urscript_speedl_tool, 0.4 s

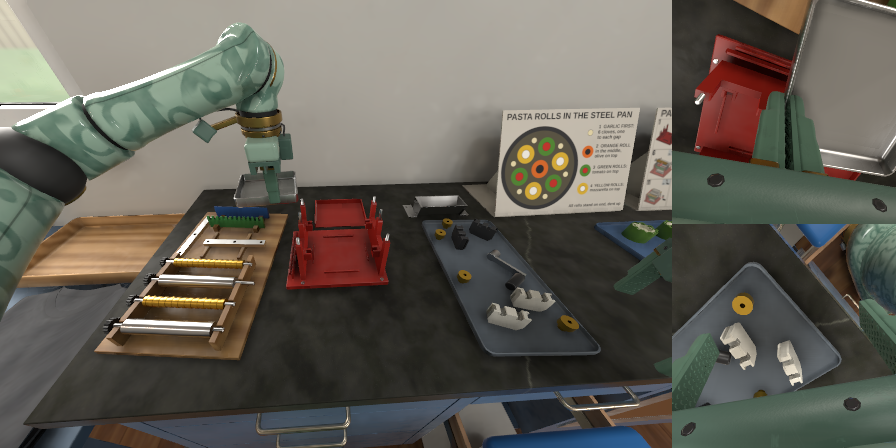R 405 281 144, 0 100 1, -45 1 -89, 110. L -122 237 379, -1 100 0, -18 0 98, 2. Base. Head 12 39. Camera 1338, 0 63 77, 100 0 0

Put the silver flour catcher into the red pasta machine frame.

speedl(in_tool([0.000, 0.000, 0.000, 0.00, 0.00, 0.00]), a=5) # right
rq_move(0) # right
speedl(in_tool([-0.196, -0.109, -0.003, 0.00, -0.01, 0.18]), a=5) # left
rq_move(254) # left
set_base([0.000, 0.000, 0.000])
set_head([0.00, 0.00])
